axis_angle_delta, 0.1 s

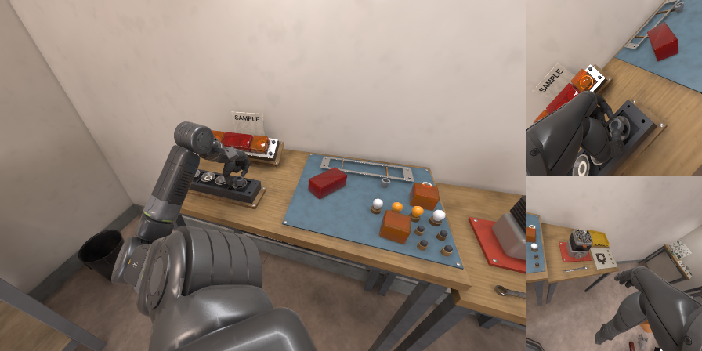R 431 -57 337, 0 0 -100, 100 0 0, 96, tips 15 -12 123, 21 106 124, 4 106 125, -13 107 122, -28 104 102. L 157 627 63, 1 0 -100, -84 -54 0, 10, tips 17 -28 107, 18 -64 108, 6 -43 68, -10 -41 61, -22 -40 56. Base. Head 69 36. Camera 62 84 485, 25 76 -61, 93 -36 -7

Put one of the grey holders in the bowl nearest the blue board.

right position: 0.0 0.0 0.0
left position: -0.2 0.1 -0.9; rotation: 0.63 0.74 0.23 0.4; gripper: 0.7; thumb: 0.0 -0.2 -0.1; index: 0.0 0.4 -0.1; middle: 0.0 0.0 0.0; ring: 0.0 0.0 0.0; little: 0.0 0.0 0.0
base: 0.0 0.0 0.0
